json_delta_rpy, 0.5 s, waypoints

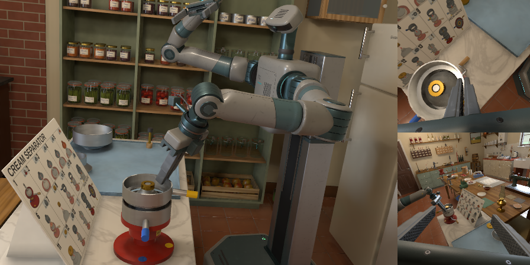R 464 -51 598, 55 77 -33, 73 -63 -27, 128. L 633 571 184, 30 -33 -90, -72 -69 1, 4. Base. Camera 801 1526 601, -25 -93 -28, -97 23 9

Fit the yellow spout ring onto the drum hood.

{"right": {"position": {"x": -0.4, "y": -0.1, "z": 0.1}, "rotation": {"roll": 0.1, "pitch": -0.1, "yaw": 0.0}}, "left": {"position": {"x": -0.3, "y": 0.4, "z": -12.2}, "rotation": {"roll": -0.4, "pitch": 0.1, "yaw": 0.1}, "grip": 0.00}, "base": {"forward": 0.0, "left": -0.1, "turn_left": 0.0}}
